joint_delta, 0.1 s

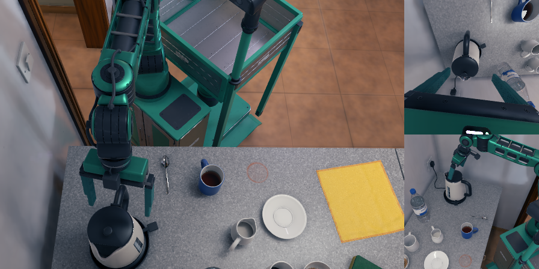R joints -52 12 -14 79 -8 71 15, 723 353 307, 23 19 -95, -54 84 4, 128. Camera 826 613 1203, -38 -25 -89, -68 73 9

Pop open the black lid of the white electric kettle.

R507514477500494464450500
